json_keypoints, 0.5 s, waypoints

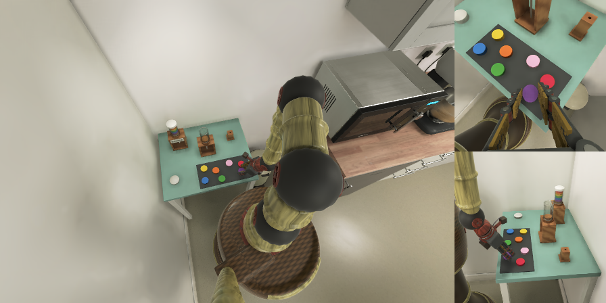R 357 -130 67, 38 19 -90, 44 -90 0, 37. Camera 32 156 1082, 41 -23 -88, -49 -87 0
{"arm": {"points": [311.3, -152.9, 175.6, 344.7, -104.7, 67.1, 369.8, -155.8, 67.0]}}

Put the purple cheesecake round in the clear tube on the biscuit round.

{"arm": {"points": [435.1, -104.0, 332.5, 466.5, -54.6, 224.1, 493.5, -103.0, 224.0]}}
